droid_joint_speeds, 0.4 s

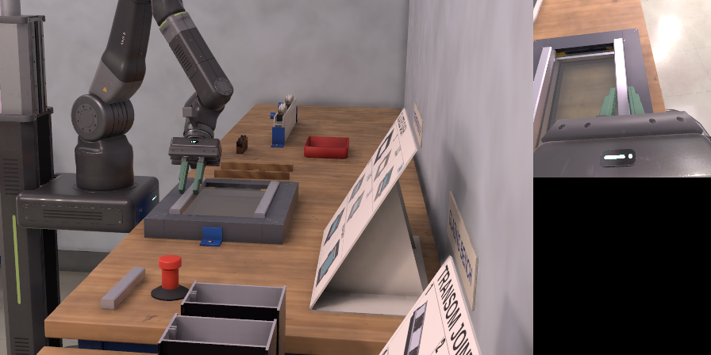R joints 23 29 114 107 -43 126, 338 -255 61, 0 -71 -70, -100 0 0, 21. Torso joints 414. Base. Camera 731 -1943 495, -13 96 -23, 99 13 1

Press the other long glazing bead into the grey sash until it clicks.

[-0.01, 0.03, 0.00, -0.03, 0.00, 0.05, 1.00, -0.002, 0.000, 0.000, 0.000]
